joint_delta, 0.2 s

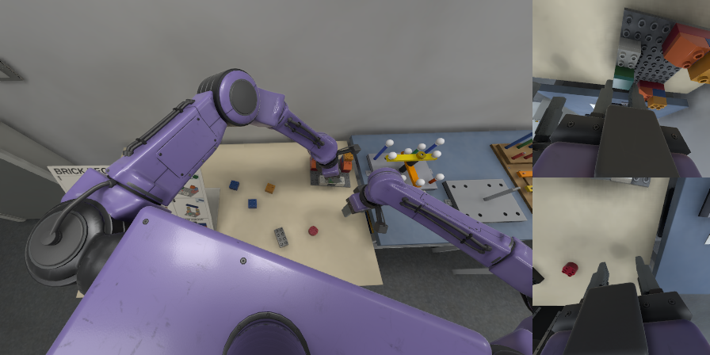R joints 58 55 93 116 -90 -92 56, 399 -191 82, 0 0 -100, 56 -83 0, 50. L joints 96 -9 36 71 -30 -17 152, 518 -111 69, 14 -47 -87, 96 28 1, 31. Torso joints 824. Base. Head 20 64. Camera 105 22 759, 41 15 -90, 34 -94 0

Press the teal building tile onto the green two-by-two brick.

R501498501495503500496500 L481498499481500492495469 B500500500 E500500
